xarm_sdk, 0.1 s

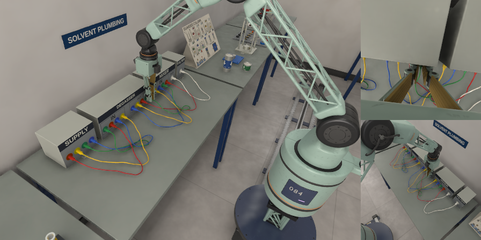R 102 -864 888, 0 1 -100, -100 -1 0, 12. Camera 959 -192 1651, -67 -37 -65, -52 85 5
arm.set_servo_cartesian([102.1, -864.2, 888.1, -180.0, 0.4, -89.6])
arm.set_gripper_position(58)

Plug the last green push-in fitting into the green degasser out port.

arm.set_servo_cartesian([102.5, -875.2, 888.1, -180.0, 0.0, -89.6])
arm.set_gripper_position(2)
